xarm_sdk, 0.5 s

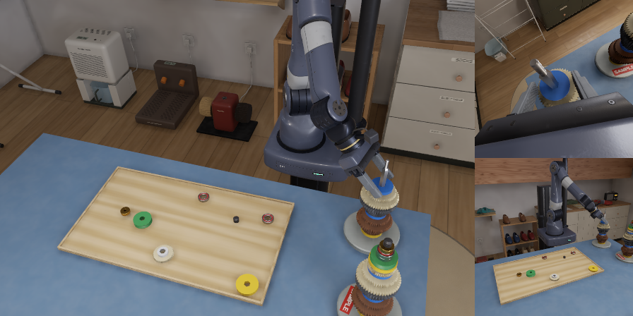R 367 276 201, 18 69 -70, 97 -25 0, 65. Base. Camera 1192 248 1017, -67 -29 -68, -34 94 -6
arm.set_servo_cartesian([367.0, 276.2, 201.3, 179.8, -45.3, 75.4])
arm.set_gripper_position(503)
base.move(0.0, 0.0, 0.0)

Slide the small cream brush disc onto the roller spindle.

arm.set_servo_cartesian([364.0, 196.7, 240.5, 179.3, -45.0, 75.7])
arm.set_gripper_position(526)
